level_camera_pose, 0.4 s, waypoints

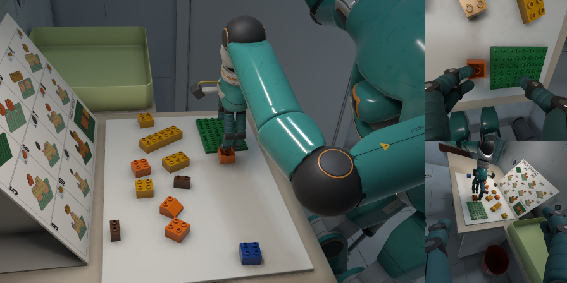R 114 284 1119, -35 38 -85, -89 -42 18, 126, tips 0 -75 146, 12 74 147, -12 74 147. L 60 512 772, -5 97 25, -19 -26 95, 65, tips 0 42 145, 12 -41 147, -12 -40 147. Base. Camera 586, 4 58 82, 100 -6 0
R528571530465538415411458518126t500500500i500500500m500500500 L515628443495597525481474595065t500500500i500500500m500500500 B500500500

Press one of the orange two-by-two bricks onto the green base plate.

L515633442495597526481474595066m500499500
